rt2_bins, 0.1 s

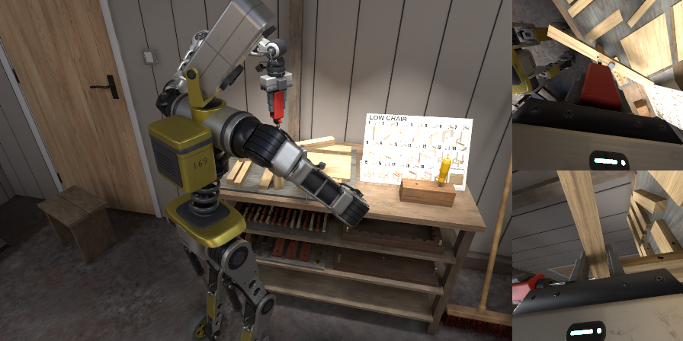R 433 34 962, 47 88 4, 2 3 -100, 30. L 387 61 1149, 0 -2 -100, 97 -23 0, 42. Base. Camera -480 -765 1620, 57 63 -53, 72 -69 -4

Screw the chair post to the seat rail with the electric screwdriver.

0 128 128 128 128 128 128 210 128 129 126 128 128 128 181 128 128 128
